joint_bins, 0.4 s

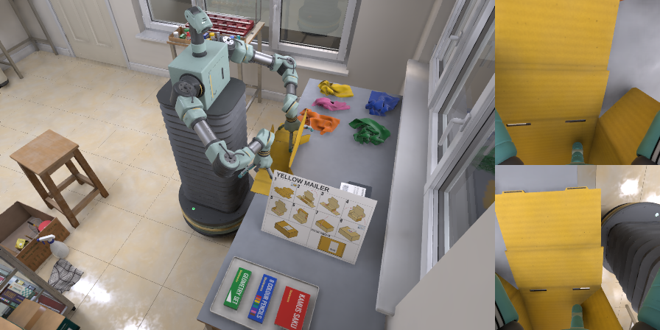R joints 67 37 -97 113 96 -107 -34, 400 -194 782, 0 -17 -99, -85 51 -9, 142, tips 0 -109 127, 96 55 129, -93 53 131. L joints 63 33 -94 102 84 -97 -39, 466 168 755, 14 11 -98, 79 58 17, 142, tips 0 109 127, 95 -55 129, -96 -55 128. Torso joints 385. Base. Camera 752 -1170 2036, -27 61 -75, 93 37 -3

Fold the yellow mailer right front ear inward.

121 129 131 129 120 137 113 255 128 128 128 128 128 128 127 129 127 128 128 128 128 128 128 128 255 128 128 128 128 128 128 128 128 128 128 128 128 128
